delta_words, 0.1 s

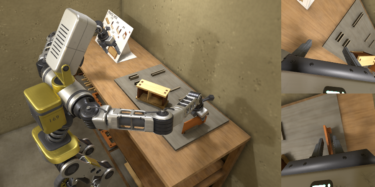R 381 921 885, 39 88 26, 54 0 -84, 30. L -153 807 1355, 38 91 14, 82 -27 -51, 99. Base. Camera 1014, 3 65 76, 100 -5 0

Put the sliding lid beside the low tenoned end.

R up 1 tipaway 0 close 26 L right 0 B500500500
